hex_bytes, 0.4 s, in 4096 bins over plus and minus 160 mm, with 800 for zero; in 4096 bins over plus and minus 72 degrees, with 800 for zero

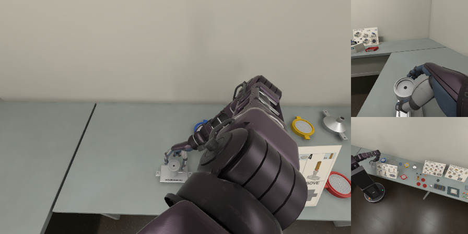R -6 685 266, -27 71 -65, -92 1 40, 59, tips 13 2 105, 21 74 106, 6 74 106, -9 34 47, -18 35 43. Base. Head -52 53. Camera 1644, 0 80 60, 100 0 0

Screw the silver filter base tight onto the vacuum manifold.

81F81C819A4B7FE5AB39C7FC81C8017F37FC8017F47F48018017FB8447FF7F0829800800800800800
